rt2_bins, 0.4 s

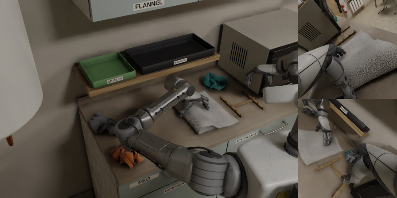R 648 -255 144, 13 11 -99, 77 62 17, 57, tips 13 15 135, 25 88 136, 6 88 135, -11 90 132. L 671 41 16, 1 -4 -100, -23 97 -4, 104, tips 7 23 127, 25 -126 126, 7 -126 127, -11 -127 123. Base. Camera -419 521 996, 78 -18 -61, -23 -97 -1

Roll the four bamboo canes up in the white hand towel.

0 128 128 128 128 128 128 109 128 128 128 128 128 128 128 128 128 128 128 128 128 128 124 128 128 128 0 128 127 128 128 129 129 128 129 129 128 129 129 128 128 128
